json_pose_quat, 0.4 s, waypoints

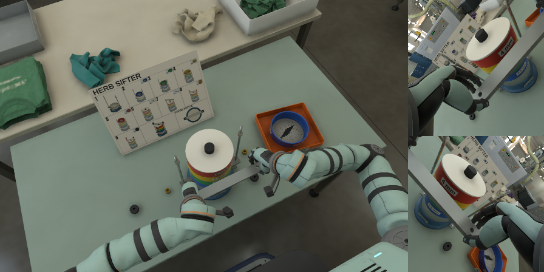R 424 -111 244, 0 1 -100, 99 11 0, 24, tips 14 22 104, 20 58 105, 4 58 104. L 421 108 243, 0 0 -100, -100 9 0, 24, tips 14 -21 104, 23 -58 105, 3 -57 104. Base. Camera 194 154 1062, 43 -18 -89, -43 -90 -3
{"right": {"position": [0.424, -0.111, 0.244], "rotation": [0.000, -0.666, -0.746, -0.004], "gripper": 0.024, "thumb": [0.014, 0.022, 0.104], "index": [0.020, 0.058, 0.105], "middle": [0.004, 0.058, 0.104]}, "left": {"position": [0.421, 0.108, 0.243], "rotation": [0.000, -0.674, 0.739, -0.001], "gripper": 0.024, "thumb": [0.014, -0.021, 0.104], "index": [0.023, -0.058, 0.105], "middle": [0.003, -0.057, 0.104]}, "base": [0.000, 0.000, 0.000]}

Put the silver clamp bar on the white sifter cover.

{"right": {"position": [0.477, -0.110, 0.327], "rotation": [0.001, -0.666, -0.746, -0.003], "gripper": 0.009, "thumb": [0.016, 0.056, 0.088], "index": [0.017, 0.034, 0.095], "middle": [0.004, 0.046, 0.100]}, "left": {"position": [0.475, 0.108, 0.326], "rotation": [-0.001, -0.672, 0.740, -0.001], "gripper": 0.009, "thumb": [0.017, -0.057, 0.087], "index": [0.017, -0.033, 0.095], "middle": [0.004, -0.047, 0.100]}}
